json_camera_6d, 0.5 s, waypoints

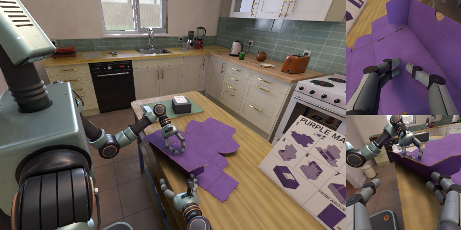R 16 266 673, -27 -28 92, 96 1 29, 104, tips 0 -59 145, 12 66 144, -12 58 146. L 31 185 854, 43 88 -18, -90 41 -13, 10, tips 0 14 144, 12 -13 147, -12 -13 147. Base. Camera 1473, 3 -85 -52
{"right": {"position": [0.016, 0.266, 0.673], "rotation": [0.091, -0.961, -0.261, 0.958, 0.013, 0.286], "gripper": 0.104, "thumb": [0.000, -0.059, 0.145], "index": [0.012, 0.066, 0.144], "middle": [-0.012, 0.058, 0.146]}, "left": {"position": [0.031, 0.185, 0.854], "rotation": [0.042, -0.218, -0.975, -0.901, 0.413, -0.132], "gripper": 0.010, "thumb": [0.000, 0.014, 0.144], "index": [0.012, -0.013, 0.147], "middle": [-0.012, -0.013, 0.147]}, "base": [0.000, 0.000, 0.000]}

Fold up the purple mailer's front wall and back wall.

{"right": {"position": [0.002, 0.240, 0.689], "rotation": [0.203, -0.969, -0.139, 0.915, 0.137, 0.379], "gripper": 0.099, "thumb": [0.000, -0.059, 0.145], "index": [0.012, 0.055, 0.147], "middle": [-0.012, 0.059, 0.147]}, "left": {"position": [0.029, 0.198, 0.861], "rotation": [0.057, -0.219, -0.974, -0.907, 0.396, -0.142], "gripper": 0.028, "thumb": [0.000, 0.032, 0.149], "index": [0.012, -0.014, 0.147], "middle": [-0.012, -0.011, 0.147]}, "base": [0.000, 0.000, 0.000]}
